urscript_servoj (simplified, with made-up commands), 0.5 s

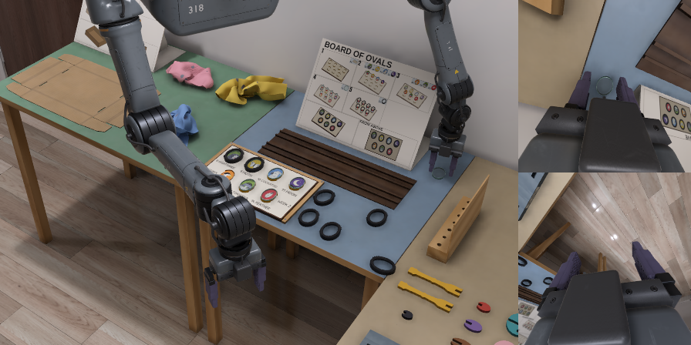R joints 19 -2 -7 78 1 -97 7, 537 -183 247, 0 0 -100, 0 -100 0, 94. L joints 32 64 -108 57 -16 11 48, 207 626 55, -1 0 -100, -73 -68 1, 48. Torso joints 772. Base. Camera 1437 -554 1361, -70 33 -63, 43 90 0
right: servoj([0.3238, -0.0401, -0.1224, 1.3649, 0.0120, -1.6909, 0.1169])
right: rq_move(0)
left: servoj([0.5625, 1.1227, -1.8923, 0.9885, -0.2800, 0.1908, 0.8384])
left: rq_move(125)
set_torso([0.772])
set_base([0.000, 0.000, 0.0000])

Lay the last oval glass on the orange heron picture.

left: servoj([0.4441, 1.0878, -1.8746, 0.8637, -0.1842, 0.2614, 0.8683])
